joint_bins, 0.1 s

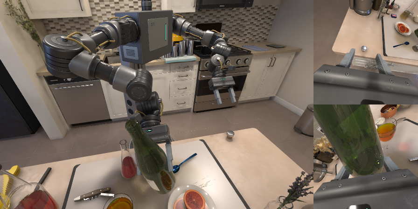R joints 86 73 -109 107 -54 -64 -2, 525 -628 156, 55 -64 -54, -83 -51 -23, 81. L joints 73 4 -87 84 -38 -35 -82, 615 -148 158, 52 -56 -64, -73 -68 0, 62. Torso joints 882. Camera 677 -819 535, -49 68 -55, 83 56 -3

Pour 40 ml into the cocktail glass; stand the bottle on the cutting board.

122 119 129 121 109 123 140 164 128 128 128 128 128 128 128 144 128
